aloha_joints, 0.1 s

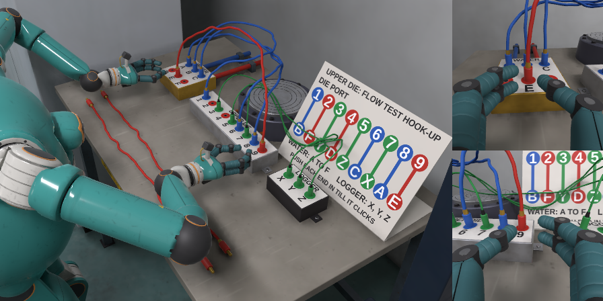R joints 61 57 -82 118 148 72 16, 565 -165 954, 99 10 -6, 10 -99 4, 26, tips 0 -22 145, 12 21 147, -12 21 147. L joints 54 82 -79 115 141 53 33, 567 349 954, 99 -4 -11, -5 -100 -7, 23, tips 0 21 145, 12 -19 147, -12 -19 147. Torso joints 477. Base. Camera -18 -1030 1830, 40 65 -64, 85 -53 0
[0.941, 1.431, -1.383, 2.009, 2.467, 0.917, 0.573, 0.18, 0.000, 0.021, 0.145, 0.012, -0.019, 0.147, -0.012, -0.019, 0.147, 1.070, 1.003, -1.435, 2.051, 2.582, 1.259, 0.287, 0.20, 0.000, -0.022, 0.145, 0.012, 0.021, 0.147, -0.012, 0.021, 0.147, 0.477, 0.000, 0.000, 0.000]

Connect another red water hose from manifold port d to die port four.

[0.964, 1.580, -1.407, 2.094, 2.478, 0.734, 0.552, 0.17, 0.000, 0.021, 0.145, 0.012, -0.020, 0.147, -0.012, -0.020, 0.146, 1.069, 1.201, -1.473, 2.187, 2.550, 1.071, 0.320, 0.20, 0.000, -0.022, 0.145, 0.012, 0.022, 0.146, -0.012, 0.020, 0.147, 0.477, 0.000, 0.000, 0.000]
